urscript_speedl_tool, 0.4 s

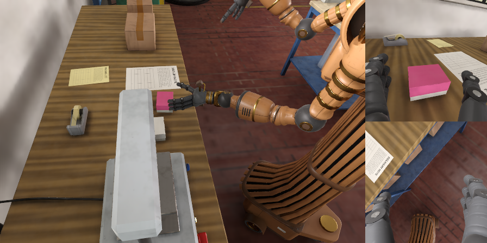R 278 542 1235, -40 91 10, 57 16 81, 126, tips 0 -75 145, 23 74 147, 0 74 147, -23 74 147. L -1 713 783, -97 12 23, 23 0 97, 126, tips 0 76 145, 23 -74 147, 0 -74 147, -23 -74 147. Camera 807, 3 76 65, 100 -4 0

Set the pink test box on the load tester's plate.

speedl(in_tool([0.000, 0.000, 0.000, 0.00, 0.00, 0.00]), a=5) # right
rq_move(0) # right
set_thumb([0.000, 0.000, 0.000]) # right
set_index([0.000, 0.000, 0.000]) # right
set_middle([0.000, 0.000, 0.000]) # right
set_ring([0.000, 0.000, 0.000]) # right
speedl(in_tool([-0.065, 0.015, 0.061, 0.10, -0.06, -0.03]), a=5) # left
rq_move(0) # left
set_thumb([0.000, 0.000, 0.000]) # left
set_index([0.000, 0.000, 0.000]) # left
set_middle([0.000, 0.000, 0.000]) # left
set_ring([0.000, 0.000, 0.000]) # left
